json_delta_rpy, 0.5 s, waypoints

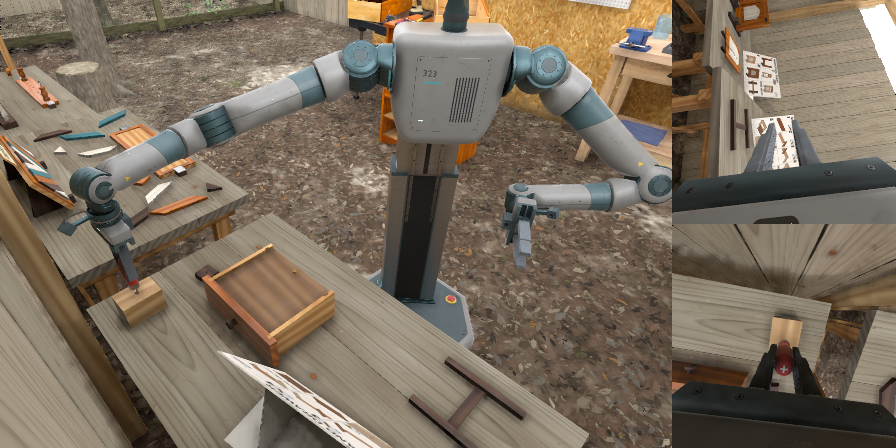R 525 -803 146, 1 0 -100, -64 -77 0, 27. L 478 167 214, 98 -22 0, 0 0 100, 30. Base. Camera 1260 -222 911, -78 -6 -62, -7 100 0

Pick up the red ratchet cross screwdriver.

{"right": {"position": {"x": -1.2, "y": -0.7, "z": 40.6}, "rotation": {"roll": 0.0, "pitch": 0.1, "yaw": 0.0}, "grip": 0.13}, "left": {"position": {"x": -0.2, "y": 0.1, "z": 0.0}}, "base": {"forward": 0.2, "left": 0.0, "turn_left": 0.0}}
